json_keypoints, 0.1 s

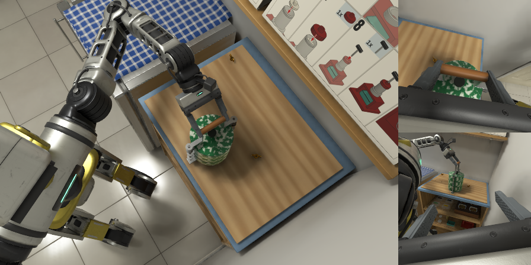R 180 -270 313, 41 90 -14, 87 -33 37, 110. L 372 309 250, 63 -44 -64, -57 -82 0, 79. Base. Camera 451 22 1055, -12 30 -95, 93 38 0
{"right": {"points": [130.7, -378.3, 330.6, 123.2, -248.5, 289.2, 235.9, -291.6, 337.4]}, "left": {"points": [296.8, 361.2, 327.5, 343.6, 267.9, 250.2, 400.5, 349.3, 250.2]}, "base": [0.0, 0.0, 0.000]}

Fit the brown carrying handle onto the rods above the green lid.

{"right": {"points": [130.6, -378.3, 330.6, 123.1, -248.4, 289.2, 235.8, -291.6, 337.4]}, "left": {"points": [296.7, 361.2, 322.4, 346.4, 271.9, 245.2, 397.6, 345.3, 245.2]}}
